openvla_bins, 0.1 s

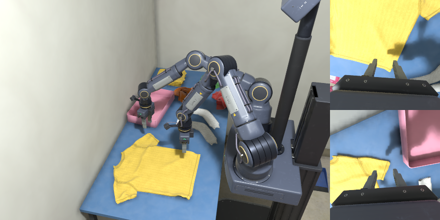R -101 76 1663, 3 80 60, 47 -54 69, 46. L 98 189 1498, 2 80 60, 4 -60 80, 45. Base. Camera 1159, -3 -80 -60

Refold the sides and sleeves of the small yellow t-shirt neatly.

130 129 131 128 120 122 106 141 126 135 128 136 133 105 128 128 128
